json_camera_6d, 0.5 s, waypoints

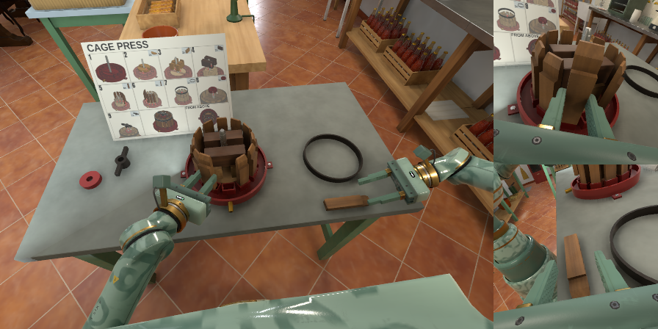R 330 73 611, -90 33 28, -9 -78 62, 54. L -103 32 561, 36 -53 77, 92 31 -22, 29. Base. Camera 592, 0 -58 -82
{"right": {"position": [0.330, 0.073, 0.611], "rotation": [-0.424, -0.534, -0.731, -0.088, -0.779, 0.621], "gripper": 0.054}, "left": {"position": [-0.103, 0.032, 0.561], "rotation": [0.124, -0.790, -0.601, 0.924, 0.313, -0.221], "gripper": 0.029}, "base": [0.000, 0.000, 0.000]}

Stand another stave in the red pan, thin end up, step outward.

{"right": {"position": [0.333, 0.080, 0.616], "rotation": [-0.398, -0.488, -0.777, -0.124, -0.810, 0.573], "gripper": 0.054}, "left": {"position": [-0.103, 0.032, 0.562], "rotation": [0.127, -0.788, -0.602, 0.924, 0.314, -0.216], "gripper": 0.000}, "base": [0.000, 0.000, 0.000]}
